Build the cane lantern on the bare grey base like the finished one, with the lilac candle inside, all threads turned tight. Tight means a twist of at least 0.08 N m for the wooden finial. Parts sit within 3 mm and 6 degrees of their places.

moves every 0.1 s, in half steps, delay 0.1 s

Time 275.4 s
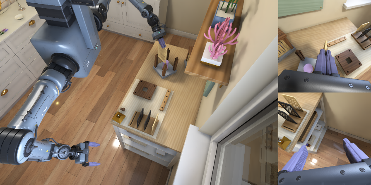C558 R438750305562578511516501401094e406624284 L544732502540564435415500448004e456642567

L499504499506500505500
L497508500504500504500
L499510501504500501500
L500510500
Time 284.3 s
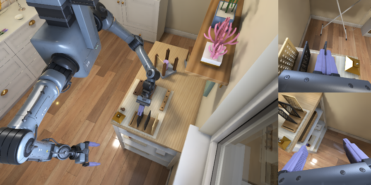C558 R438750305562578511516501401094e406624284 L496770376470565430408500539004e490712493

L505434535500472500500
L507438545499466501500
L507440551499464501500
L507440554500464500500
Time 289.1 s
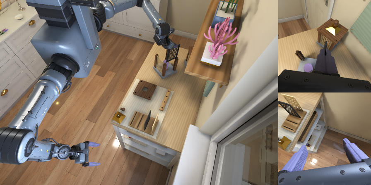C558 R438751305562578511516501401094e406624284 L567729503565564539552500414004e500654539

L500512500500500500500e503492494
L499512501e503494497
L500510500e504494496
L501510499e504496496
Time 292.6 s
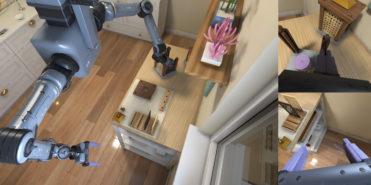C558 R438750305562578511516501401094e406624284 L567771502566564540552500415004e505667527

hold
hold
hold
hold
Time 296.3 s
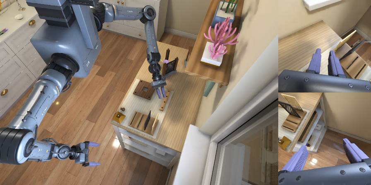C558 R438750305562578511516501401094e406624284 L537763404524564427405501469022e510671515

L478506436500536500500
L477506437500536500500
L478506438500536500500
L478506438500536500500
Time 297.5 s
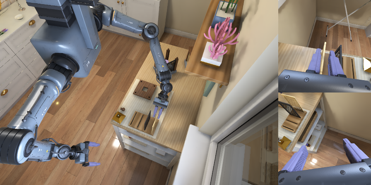C558 R438750305562578511516501401094e406624284 L524766369470564429408501539022e514673473

L500500500501500499500
hold
L499502499
L497512494501500501500
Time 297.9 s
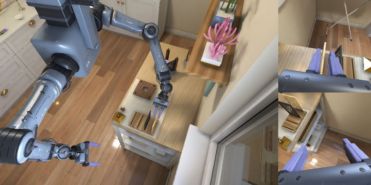C558 R438750305562578511516501401094e406624284 L524766369471564429408501539022e514673472

L495524487
L494532483501500501500
L495534485
L495528487
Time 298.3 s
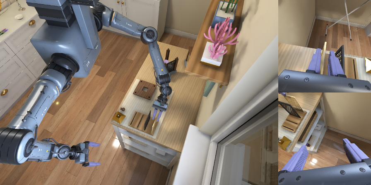C558 R438750305562578511516501401094e406624284 L523772366470565430408500540022e512677468

L495520490
L498512496
L500504497
hold
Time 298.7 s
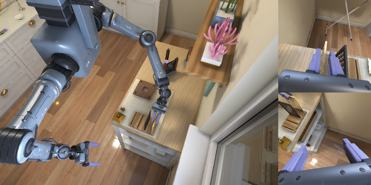C558 R438750305562578511516501401094e406624284 L522776365470565430408500540022e509681465

L500500500500500500478
hold
hold
hold
hold
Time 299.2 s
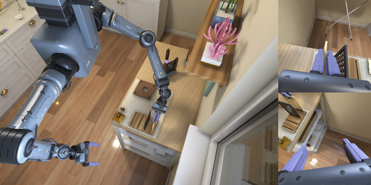C558 R438750305562578511516501401094e406624284 L522776365470565430408500540005e509681465

hold
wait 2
L500490500
L500478500
L501472499
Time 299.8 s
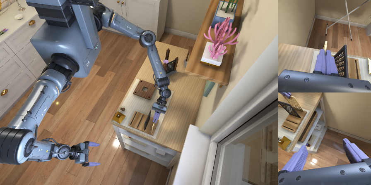C558 R438750305562578511516501401094e406624284 L522775365470565430408500539004e509680465

L501466501
L503450511499496501500
L509434525500492500500
L517428549500488500500
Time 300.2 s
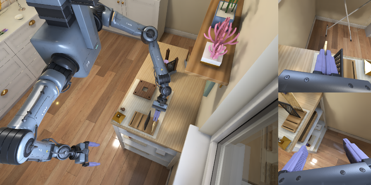C558 R438750305562578511516501401094e406624284 L523767365471565430408500538004e513674469

L522428567500486500500
L524430577500484500500e513438594
L524430577499484501500
L524432577500484503500
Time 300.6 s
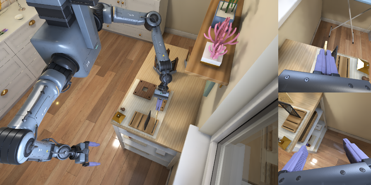C558 R438750305562577511516501401094e406624284 L527751379479565427404500528004e517661488

L525434578501484501500
L526436580500484500500
L528442584500482500500
L527448588500482500500
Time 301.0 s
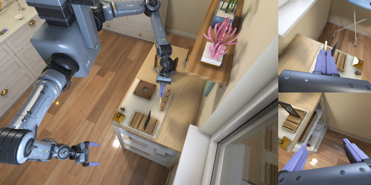C558 R438750305562577511516501401094e406624284 L533736396488565425401500515004e515650509

L528454593500484500500e462468585
L528464595500484500500e458472576
L530472597500482500500e453484576
L531478598500482500500e446502581
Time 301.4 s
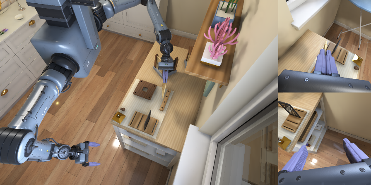C558 R438750305562578511516501401094e406624284 L539726417499565424400500502004e507643528

L531488601501484501500e444512577
L533494602501484501500e447506562
L531498604500484500500e446504554
L531500604500484500500e448502550
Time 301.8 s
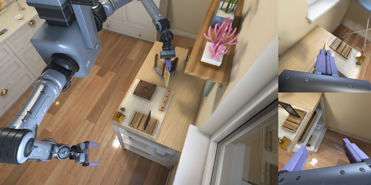C558 R438750305562578511516501401094e406624284 L546723439508565425401500489004e495644544

L530502602500484500500e448512544
L533504602500484500500e450516541
L531504604500484500500e453512535
L531504604500484500500e457508528
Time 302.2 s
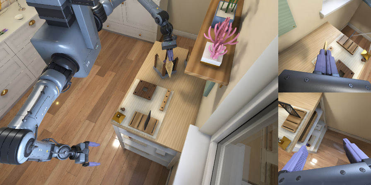C558 R438750305562578511516501401094e406624284 L553723461518565426403500476004e484646554

L531506604500484500500
L533508602500484500500
L531508601500484500500
L530510602500484500500
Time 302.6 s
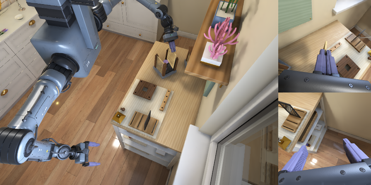C558 R438750305562578511516501401094e406624284 L561724484527565429406499465004e475648560

L531510604501484501500
L530510600503484500500
L528510590501486499500
L520508569500488500500
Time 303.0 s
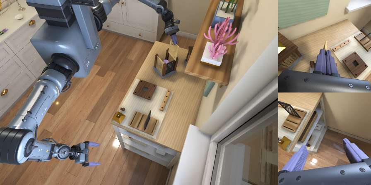C558 R438750305562577511516501401094e406624284 L567726507535565433411500454004e471649562

L515504545500492500500
L506502522
hold
L500500500
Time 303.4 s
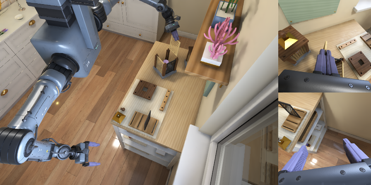C558 R438750305562578511516501401094e406624284 L571727518539565435414500449004e471650562

hold
hold
L500504500
L500508500500498500500
L500510500
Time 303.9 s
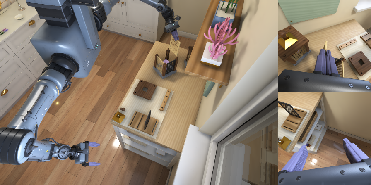C558 R438750305562578511516501401094e406624284 L571728518539565435414500449004e471650562

L500510500
L500510500
L500510500
L500510500
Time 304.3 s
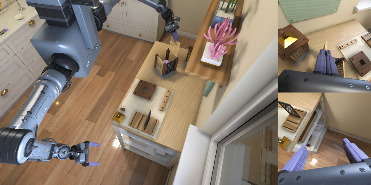C558 R438750305562578511516501401094e406624284 L571730518539565435415500448004e471651562

L500510500
L500510500
L500510500
L500510500
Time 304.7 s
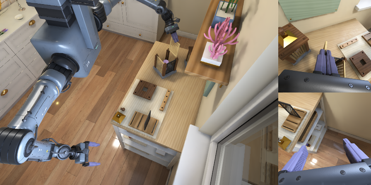C558 R438750305562578511516501401094e406624284 L571732518539565435415500448004e472651561

L500508500
L500508500
L500510500
hold
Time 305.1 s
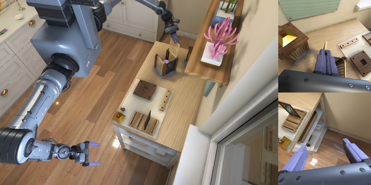C558 R438750305562578511516501401094e406624284 L571734518539565435415500448004e473652561

hold
hold
L500522500
L500546500
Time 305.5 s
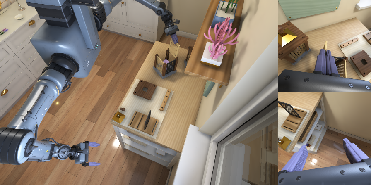C558 R438750305562578511516501401094e406624284 L571735518539565435415500448004e473652561

L500564500
L501572501
L500576500
L500576500
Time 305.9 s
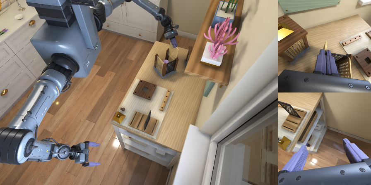C558 R438750305562578511516501401094e406624284 L571748518539565435415499448004e478656558

L500574500
L500570500
L499556501
L500538500
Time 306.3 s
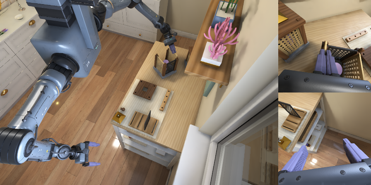C558 R438750305562578511516501401094e406624284 L571764518539565435415499448004e484666552

L500526500
L500518500
L500510500
hold
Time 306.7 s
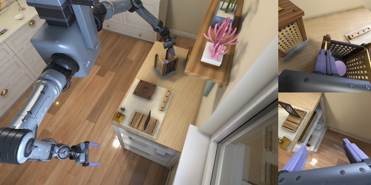C558 R438750305562578511516501401094e406624284 L571771518539565435415500448004e485671549

hold
L500500500500500500500
hold
hold
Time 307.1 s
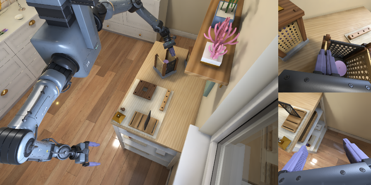C558 R438750305562578511516501401094e406624284 L571771518539565435415499448004e485671549

hold
L500500500500500500518
hold
hold
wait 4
